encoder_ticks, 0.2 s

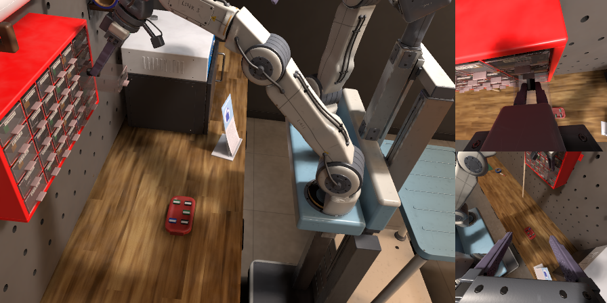R joints 59 -12 90 44 113 83, 508 -261 776, 42 54 -73, 79 -61 -1, 80. L joints -16 38 38 -15 75 14, 897 74 664, 53 11 -84, 0 -99 -13, 17. Torso joints 960. Camera 581 851 1129, -2 -75 -66, -99 -6 10
2714,1910,3072,2547,3335,2997,80,1869,2485,2478,1878,2896,2206,17,960

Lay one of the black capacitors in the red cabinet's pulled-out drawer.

2714,1910,3072,2546,3335,2996,80,1874,2538,2412,1881,2906,2197,12,960
